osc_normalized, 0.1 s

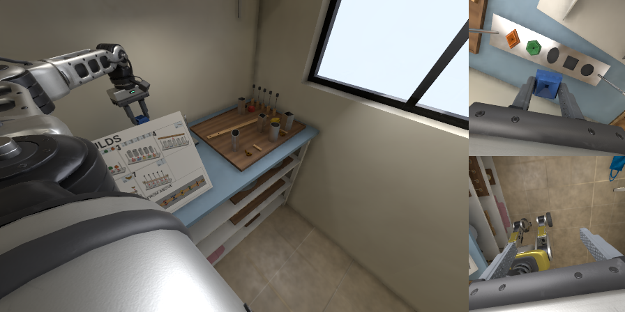R 248 -205 406, 0 0 -100, 0 -100 0, 110. L 266 701 201, 0 -1 -100, -99 -14 0, 41. Base. Head 43 44. Camera 99 56 536, 53 49 -69, 68 -73 0

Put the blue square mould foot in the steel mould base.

[0.000, 0.000, 0.000, 0.000, 0.000, 0.000, -1.00, 0.000, 0.000, 0.000, 0.000, 0.000, 0.000, 0.45, -0.075, 0.001, 0.008, 0.000, 0.000]
